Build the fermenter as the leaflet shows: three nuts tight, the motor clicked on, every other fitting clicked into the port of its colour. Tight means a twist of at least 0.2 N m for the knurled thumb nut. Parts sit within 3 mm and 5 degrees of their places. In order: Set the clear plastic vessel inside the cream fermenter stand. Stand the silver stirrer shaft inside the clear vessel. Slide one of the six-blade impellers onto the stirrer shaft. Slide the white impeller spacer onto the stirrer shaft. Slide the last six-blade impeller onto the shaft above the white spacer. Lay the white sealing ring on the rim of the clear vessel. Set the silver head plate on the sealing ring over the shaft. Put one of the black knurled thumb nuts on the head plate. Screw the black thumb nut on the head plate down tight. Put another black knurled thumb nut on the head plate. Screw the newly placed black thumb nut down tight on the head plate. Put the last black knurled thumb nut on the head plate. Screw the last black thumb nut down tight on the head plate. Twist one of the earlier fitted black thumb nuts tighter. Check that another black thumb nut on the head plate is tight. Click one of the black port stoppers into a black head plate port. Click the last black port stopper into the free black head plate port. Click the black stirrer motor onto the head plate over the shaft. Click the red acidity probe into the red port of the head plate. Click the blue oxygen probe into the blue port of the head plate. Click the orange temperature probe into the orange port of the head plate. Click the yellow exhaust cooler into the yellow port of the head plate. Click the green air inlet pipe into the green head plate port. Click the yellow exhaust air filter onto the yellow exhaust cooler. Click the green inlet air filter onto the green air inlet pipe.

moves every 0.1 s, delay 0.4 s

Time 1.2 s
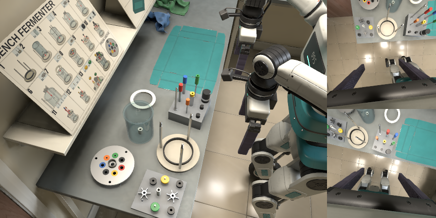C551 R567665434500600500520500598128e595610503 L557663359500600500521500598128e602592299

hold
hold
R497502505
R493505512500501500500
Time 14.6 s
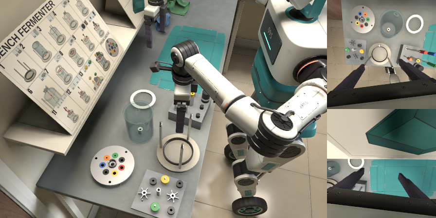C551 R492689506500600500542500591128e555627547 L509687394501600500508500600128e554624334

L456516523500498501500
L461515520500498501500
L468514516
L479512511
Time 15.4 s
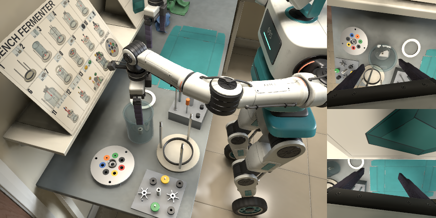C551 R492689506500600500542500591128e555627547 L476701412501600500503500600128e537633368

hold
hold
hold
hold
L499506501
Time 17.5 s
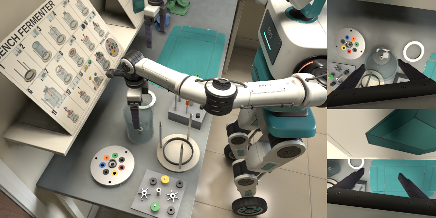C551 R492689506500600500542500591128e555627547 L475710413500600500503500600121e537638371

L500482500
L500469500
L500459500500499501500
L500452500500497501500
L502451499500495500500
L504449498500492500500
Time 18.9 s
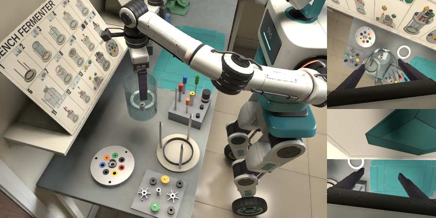C551 R492689506500600500542500591128e555627547 L483662407499600499473501596121e543614366

L545496475500488499500
L539499479500492499500
L532503484500496499500e520503474
L519507490e513503484
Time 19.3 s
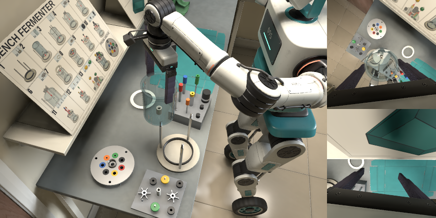C551 R492689506500600500542500591128e555627547 L501658395498600500452500588121e552612344

L508509496e505504492
L502507500e501503497
Le500501499
hold
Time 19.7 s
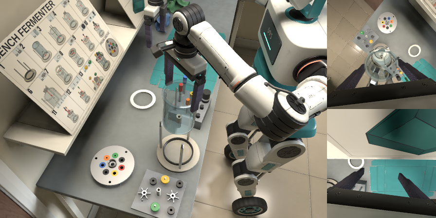C551 R492689506500600500542500591128e555628547 L514659388499600499445500583121e561613332

hold
hold
hold
hold
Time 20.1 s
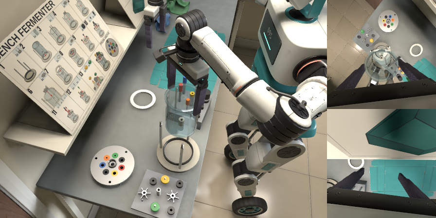C551 R492689506500600500542500591128e555627547 L515661388499600500445500584121e561614332

L499500499500500499500
L498505499
L499519500
L500532500
L500538500
L500538500
L500538500e500513495
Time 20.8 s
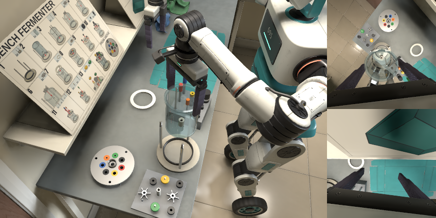C551 R492689506500600500542500591128e555627547 L514663387500600500445500584121e560615331

L500538500e500512496
L500538500e499513497
L501537500
L501527500
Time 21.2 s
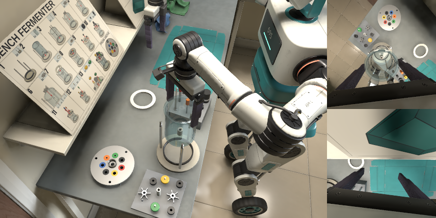C551 R492689506500600500542500591128e555627547 L514680387500600500445500584121e560622329

L501517500
L500513500
L500513501
L500510500
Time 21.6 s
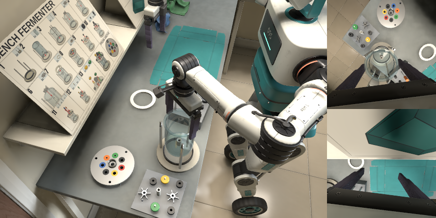C551 R492689506500600500542500591128e555627547 L514697387500600500445500584121e559628328

L501508500
L500507500
L500507500
L500504500
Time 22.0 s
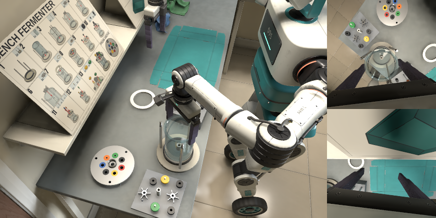C551 R492689506500600500542500591128e555627547 L514703387500600500445500584121e559631327

hold
hold
L501500500500500500510
hold
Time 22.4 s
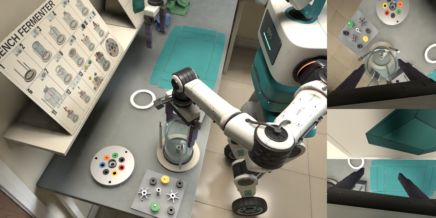C551 R492689506500600500542500591128e555627547 L514707387500600500445500584121e558632327

hold
hold
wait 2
L500496500
L500488500
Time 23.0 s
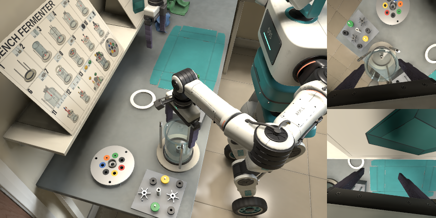C551 R492689506500600500542500591128e555627547 L514707387500600500445500584128e559632327

L500479504
L499471511
L499471523500500500460e489483516
L499479537500499500460e482484525
L499487547500498499460e477489533
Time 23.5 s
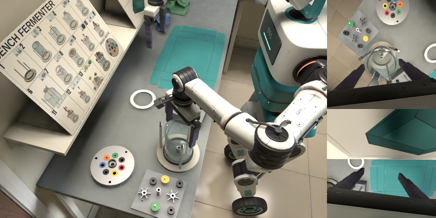C551 R492689506500600500542500591128e555627547 L514703388500600500445500584128e559630328

L498492551501498499500e477492536
L498495552501499500500
L498495552501499501460
L499496548501498501460
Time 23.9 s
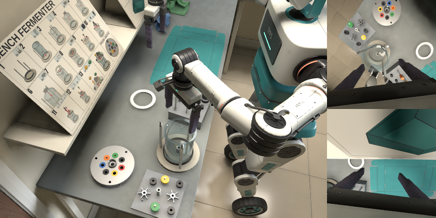C551 R492689506500600500542500591128e555627547 L514693400500600499444501583128e551624338

L499498542501498500460
L499501531501499500460
L499505518500500500460
L499505508500500501476
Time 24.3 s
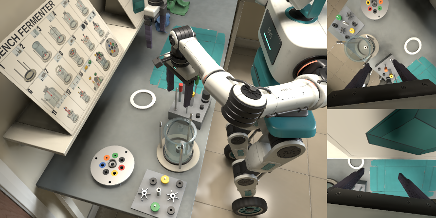C551 R492689506500600500542500591128e555627547 L513690423500600500442500582088e543622356

hold
hold
L500500500
hold
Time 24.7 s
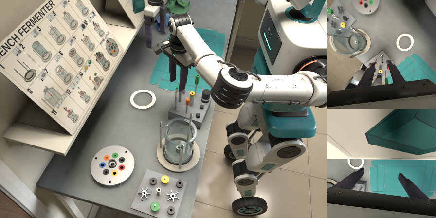C551 R492689506500600500542500591128e555627547 L513691434501600500441501581048e540622365

hold
hold
hold
L500507500
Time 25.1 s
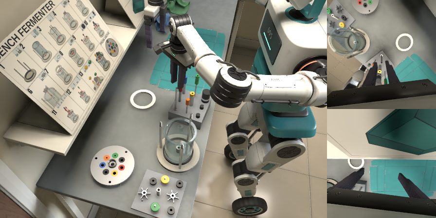C551 R492689506500600500542500591128e555627547 L513691435500600500441500581030e540622364

L499514501
L499515501
L500513500
L500513500
L500513500
L500510500
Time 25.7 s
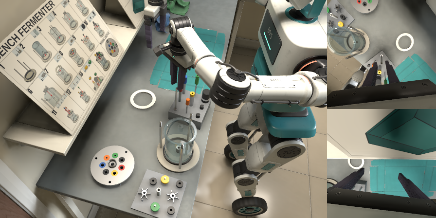C551 R492689506500600500542500591128e555627547 L513695435500600500441500581030e539625365

L500506500
L500503500
hold
hold
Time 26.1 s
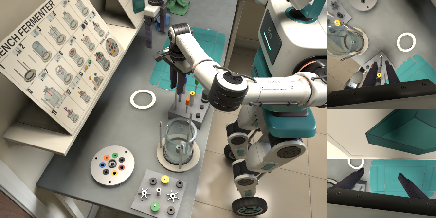C551 R492689506500600500542500591128e555627547 L513701435500600500441500581030e539627365

L500500500500500500470
hold
hold
hold
hold
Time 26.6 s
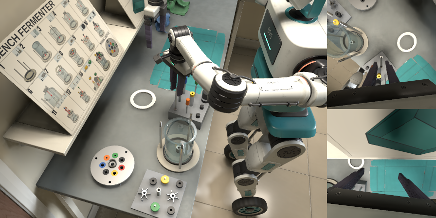C551 R492689506500600500542500591128e555627547 L513702435500600500441500581030e539628365

hold
hold
hold
hold
hold
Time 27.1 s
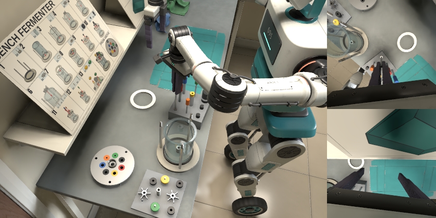C551 R492689506500600500542500591128e555627547 L513702435500600500441500581007e539628365

L500492500e502492499
L500481500
L500468499
L500459496
L500454487
L501453477
L501456469
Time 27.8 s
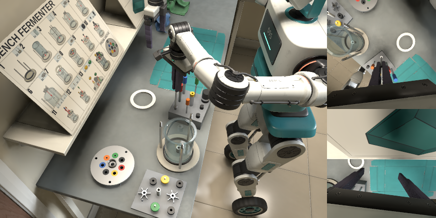C551 R492689506500600500542500591128e555627547 L513694435500600500441500581007e540623365

L501461463500500499500
L501467458500498499500
L501474455500495500500e519491469
L502486451499491500500e521496466
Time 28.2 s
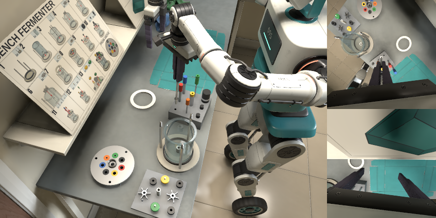C551 R492689506500600500542500591128e555627547 L513674426500600500441500581007e544615357

L501499449499488500500e520505465
L501517453500487499500e519513466
L501532461500488499500
L501544474499489499500
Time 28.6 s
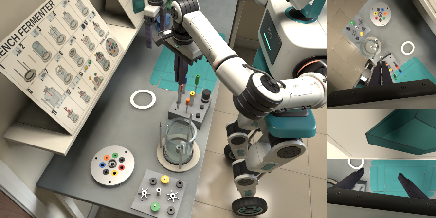C551 R492689506500600500542500591128e555627547 L514663406500600501435499576007e553612343

L501549486500491500500
L500546495500495500500
L500539499
L500527500
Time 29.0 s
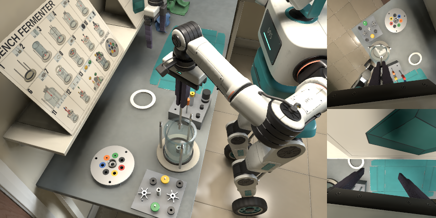C551 R492689506500600500542500591128e555627547 L514676389501600501422500563007e559620330

L501516500
L500507500
L500502500
hold
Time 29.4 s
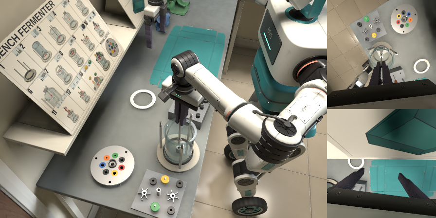C551 R492689506500600500542500591128e555627547 L514693387501600501419500559007e559627328

hold
hold
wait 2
L501501501
L501502501
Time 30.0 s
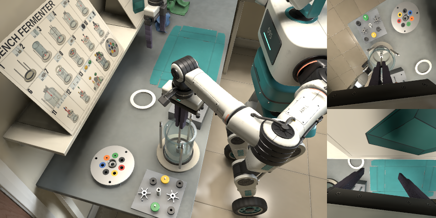C551 R492689506500600500542500591128e555627547 L514695387501600501419500559007e559628327

L501504501
L500506500e500497501
L500507500e500499500
L500505500
L500503500
hold
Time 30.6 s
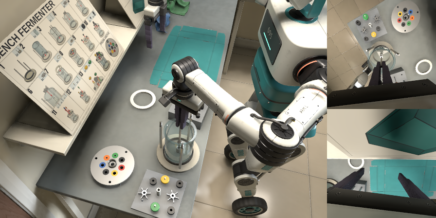C551 R492689506500600500542500591128e555627547 L514697388501600501419500559007e559628327

hold
hold
L500509500
L500517500
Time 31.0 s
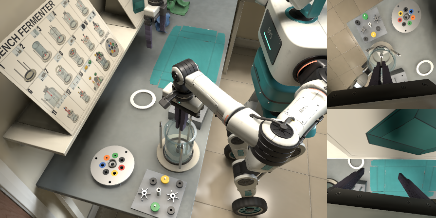C551 R492689506500600500542500591128e555627547 L514698388501600500419500559007e559628327

L500514500
L500507500
hold
hold
L500501500500500500517
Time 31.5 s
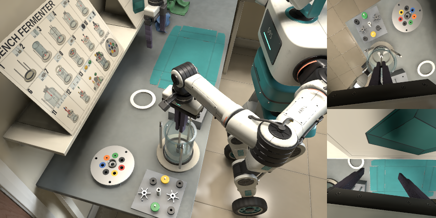C551 R492689506500600500542500591128e555627547 L514703388501600501419500559007e559630327

hold
hold
hold
L500500500
hold
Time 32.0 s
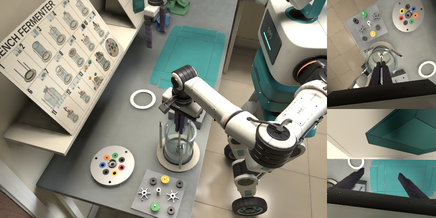C551 R492689506500600500542500591128e555627547 L514704388501600501419500559007e559630327

L500498500
L500491500
L500483499
L499476496
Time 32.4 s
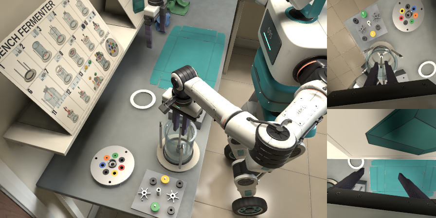C551 R492689506500600500542500591128e555627547 L514704388501600501419500559024e559631327

L499473490500500500530
L499481476500503500500
L498492462500508500500
L496507455500514500500e522506481
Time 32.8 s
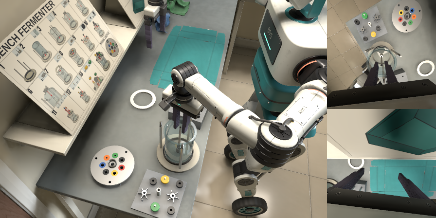C551 R492689506500600500542500591128e555627547 L514697387501600501419500559024e560628327

L495519454499520500500
L494528457499522501500
L494534460499520501500
L494538463499513500500
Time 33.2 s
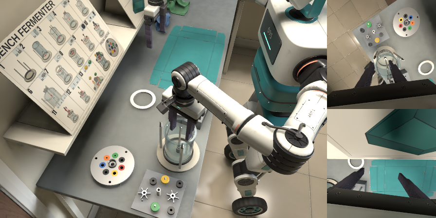C551 R492689506500600500542500591128e555627547 L513693372501600501427500568054e567629320

L494540467
L494542470
L494542474
L495539479500501501500
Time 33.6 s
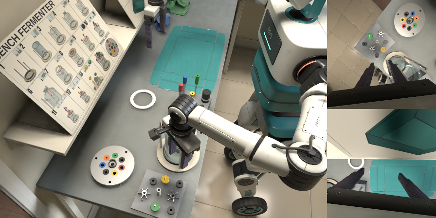C551 R492689506500600500542500591128e555627547 L510710353501600500449500586054e574635315

L496534485e498507500
L498524491
L499514497
L500507499
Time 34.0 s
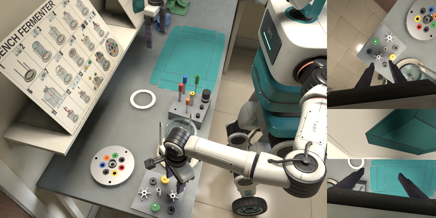C551 R492689506500600500542500591128e555627547 L508726343500600500450500586054e575641314

hold
hold
hold
hold
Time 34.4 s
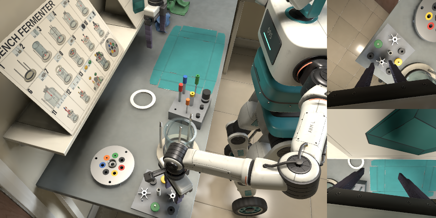C551 R492689506500600500542500591128e555627547 L507733341500600500450500587054e574643315

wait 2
L499506501499492500500
L498513501499485500500
L498515500500489500500
L499514500
L500511500
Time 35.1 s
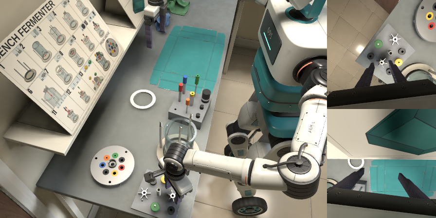C551 R492689506500600500542500591128e555627547 L507734341500600500446500584054e574643315

L499506500
L500503500
hold
hold
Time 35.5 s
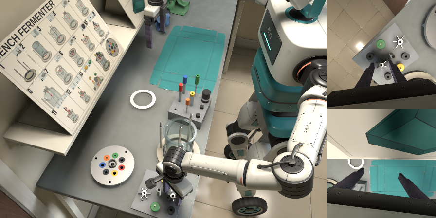C551 R492689506500600500542500591128e555627547 L507740341500600500438500578054e572645316

L500500500500500500477
hold
hold
hold
hold
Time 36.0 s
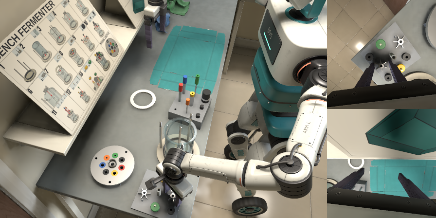C551 R492689506500600500542500591128e555627547 L507741341500600500438500578054e572645316

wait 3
L500492500
L500481501
L500467501500498500500
L500456502500495500500
